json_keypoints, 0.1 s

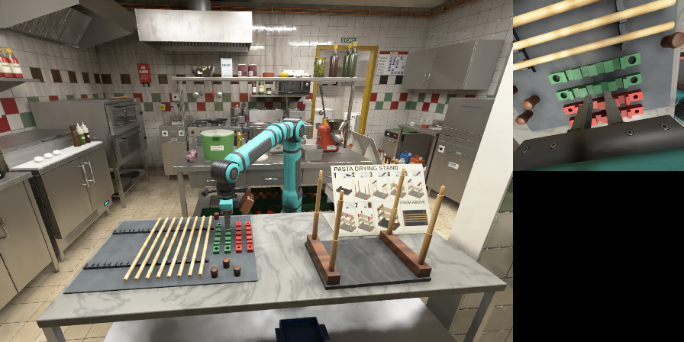R 371 -519 73, 1 1 -100, -94 35 0, 22. Base. Camera 1146 -753 589, -85 40 -34, 42 91 0
{"arm": {"points": [370.0, -520.0, 193.1, 390.4, -526.4, 73.1, 351.2, -511.8, 73.0]}, "base": [0.0, 0.0, 0.000]}

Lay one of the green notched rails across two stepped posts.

{"arm": {"points": [369.8, -521.4, 192.6, 389.8, -528.5, 72.7, 350.6, -514.0, 72.6]}}
